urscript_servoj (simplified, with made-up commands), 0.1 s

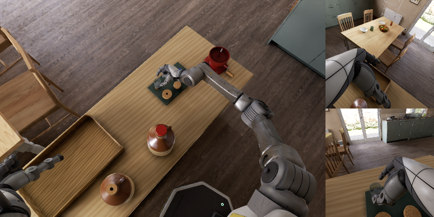R joints 9 47 4 72 -127 38 -139, 659 -535 100, 42 42 -80, 70 -71 0, 31, tips 13 18 134, 16 83 136, 7 47 80, -11 43 71. L joints 90 52 -41 94 -106 91 -66, 648 48 633, 22 -70 -68, -78 -54 30, 104, tips 9 10 133, 25 -112 135, 7 -113 135, -11 -113 131. Torso joints 825. Camera 369 -45 1135, 17 -32 -93, -86 -51 2
right: servoj([0.1487, 0.8181, 0.0630, 1.2522, -2.2121, 0.6663, -2.4227])
right: rq_move(179)
right: set_thumb([0.013, 0.018, 0.134])
right: set_index([0.016, 0.083, 0.136])
right: set_middle([0.007, 0.047, 0.080])
right: set_ring([-0.011, 0.043, 0.071])
left: servoj([1.5726, 0.9111, -0.7197, 1.6405, -1.8535, 1.5811, -1.1490])
left: rq_move(0)
left: set_thumb([0.009, 0.010, 0.133])
left: set_index([0.025, -0.112, 0.135])
left: set_middle([0.007, -0.113, 0.135])
left: set_ring([-0.011, -0.113, 0.131])
set_torso([0.825])

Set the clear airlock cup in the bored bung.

right: servoj([0.1631, 0.7979, 0.0440, 1.2180, -2.2253, 0.6364, -2.4333])
right: rq_move(180)
right: set_thumb([0.013, 0.019, 0.134])
right: set_index([0.016, 0.082, 0.136])
